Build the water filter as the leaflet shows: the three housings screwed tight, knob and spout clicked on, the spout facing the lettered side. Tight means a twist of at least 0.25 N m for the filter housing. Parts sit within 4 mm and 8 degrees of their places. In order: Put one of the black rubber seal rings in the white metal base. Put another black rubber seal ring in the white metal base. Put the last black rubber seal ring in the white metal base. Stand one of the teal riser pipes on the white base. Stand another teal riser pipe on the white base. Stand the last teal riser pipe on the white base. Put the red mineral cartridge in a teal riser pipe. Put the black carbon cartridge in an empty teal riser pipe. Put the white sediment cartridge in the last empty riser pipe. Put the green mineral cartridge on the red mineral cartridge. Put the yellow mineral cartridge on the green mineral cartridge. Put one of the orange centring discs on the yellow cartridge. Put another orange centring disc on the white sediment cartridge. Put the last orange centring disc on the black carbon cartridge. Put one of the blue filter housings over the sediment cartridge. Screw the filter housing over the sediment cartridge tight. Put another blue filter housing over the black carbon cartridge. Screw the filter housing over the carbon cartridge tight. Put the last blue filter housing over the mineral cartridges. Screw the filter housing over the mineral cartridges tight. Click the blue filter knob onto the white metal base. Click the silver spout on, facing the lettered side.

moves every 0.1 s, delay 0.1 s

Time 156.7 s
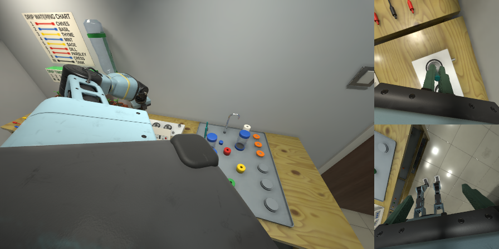C540 R567570213500600500540500408110e593549150 L417625428478594526574499568009e409540346 E566539

hold
hold
L500500500500500500515
hold
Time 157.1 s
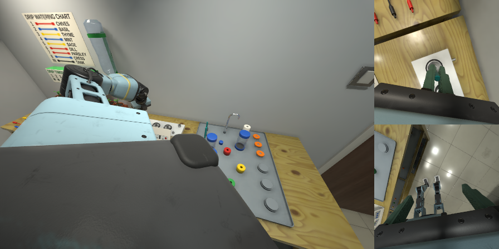C540 R567570213500600500540500408110e593549150 L417626428478594526574499568009e410540347 E566539

hold
hold
hold
hold
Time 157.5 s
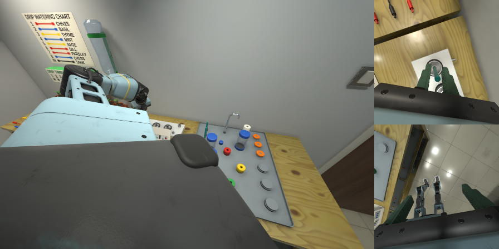C540 R567570213500600500540500408110e593549150 L417626428478594526573499568024e410540347 E566539

L500487500
L500473500e491495492
L500463499
L502461499500501500504
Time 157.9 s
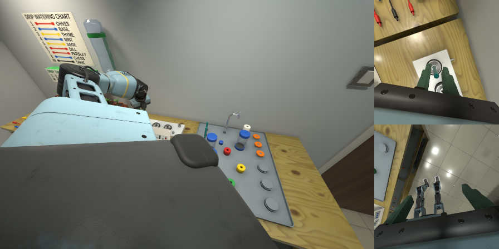C540 R567570213500600500540500408110e593549150 L417620428478594526574499568024e408539345 E566539

L510467498499505500500
L523476496499510499500
L538486493499514499500
L549495490498516499500e503502503
